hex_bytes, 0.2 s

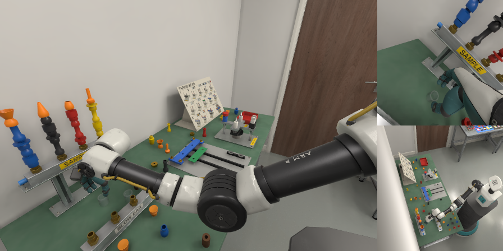R -309 443 411, 0 100 -1, -92 1 38, 46, tips 15 16 124, 24 77 125, 6 77 125, -10 40 66, -22 39 60. Base. Camera 510, -1 44 90, 100 1 0

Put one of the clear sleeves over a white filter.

7C580B912800800800858800800800800800800800800800800800800800800800800800800
